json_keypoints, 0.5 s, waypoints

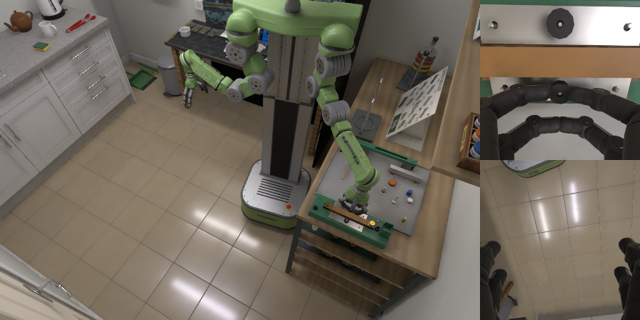R 21 -514 143, 0 0 -100, 95 -31 0, 126, tips 18 -74 147, 18 74 147, -18 74 147, -18 -74 147. L 416 435 59, 0 0 -100, -20 -98 0, 16, tips 18 15 130, 18 -17 130, -18 -5 129, -18 5 129. Base. Camera 1246 241 1341, -57 -24 -79, -34 94 -4
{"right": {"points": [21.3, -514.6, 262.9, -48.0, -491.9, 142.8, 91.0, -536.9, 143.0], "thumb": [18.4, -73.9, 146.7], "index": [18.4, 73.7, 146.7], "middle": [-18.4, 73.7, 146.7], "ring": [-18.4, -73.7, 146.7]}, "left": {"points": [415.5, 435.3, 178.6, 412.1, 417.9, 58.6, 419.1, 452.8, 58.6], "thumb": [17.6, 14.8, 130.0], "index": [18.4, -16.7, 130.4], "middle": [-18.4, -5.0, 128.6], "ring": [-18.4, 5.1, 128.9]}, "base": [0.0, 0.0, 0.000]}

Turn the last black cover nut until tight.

{"right": {"points": [21.4, -514.1, 263.0, -47.9, -491.6, 142.9, 91.1, -536.6, 143.1], "ring": [-18.4, -73.6, 146.7]}, "left": {"points": [416.9, 440.0, 178.3, 412.5, 431.0, 58.3, 421.2, 449.5, 58.3], "thumb": [19.0, -10.8, 107.1], "index": [18.4, 21.6, 93.3], "middle": [-18.4, 28.1, 92.7], "ring": [-18.4, -27.8, 92.0]}, "base": [-0.1, 0.0, 0.000]}
